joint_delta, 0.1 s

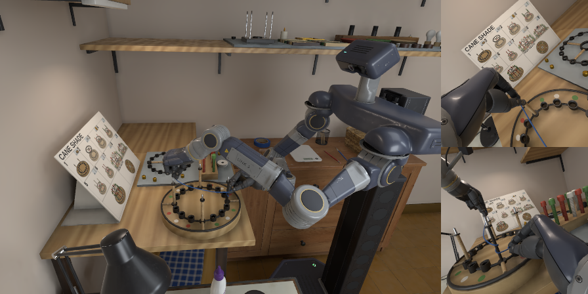R joints 23 34 -98 103 -58 -81 140, 501 33 61, 82 48 -31, 57 -67 48, 0, tips 11 42 125, 18 49 125, 6 45 64, -11 43 56, -22 41 51. L joints 21 84 -61 62 63 -64 17, 699 73 159, 15 -18 -97, -92 33 -20, 0, tips 15 -41 126, 17 -51 125, 6 -45 63, -10 -43 56, -22 -42 50. Torso joints 559. Base. Camera 634 833 639, -10 -89 -44, -99 10 3

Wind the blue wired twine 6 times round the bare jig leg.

Rt505515496i500490496m500499500r500500500l500500500 L446503495503462499565500t502479492i504520491m500500500r500500500l500500500
